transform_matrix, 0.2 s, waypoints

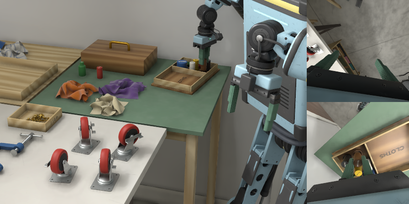R -7 -554 929, 1 1 -100, 91 41 2, 23. L 373 312 1154, 14 3 -99, -24 97 -1, 110. Base. Camera 1066 1233 1748, -38 -81 -44, -91 42 1
right matrix: -0.414 0.910 0.014 -0.007 0.910 0.413 0.008 -0.554 0.001 0.016 -1.000 0.929; gripper: 0.023
left matrix: -0.961 -0.239 0.142 0.373 -0.238 0.971 0.028 0.312 -0.144 -0.007 -0.990 1.154; gripper: 0.110
base: 0.000 0.000 0.000

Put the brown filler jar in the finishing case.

right matrix: -0.414 0.910 0.015 -0.006 0.910 0.414 0.008 -0.552 0.001 0.017 -1.000 0.921; gripper: 0.015
